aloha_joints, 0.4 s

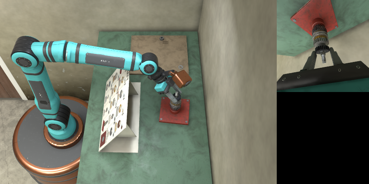R joints 2 -3 103 -22 43 34, 759 -77 151, 60 -27 -75, 41 91 0, 44. Base. Camera 653 -892 1399, -5 55 -83, 100 4 -4
[0.030, -0.051, 1.804, -0.383, 0.743, 0.591, 0.40, 0.000, 0.000, 0.000]

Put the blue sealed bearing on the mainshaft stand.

[0.026, -0.060, 1.806, -0.383, 0.751, 0.592, 0.53, 0.000, 0.000, 0.000]
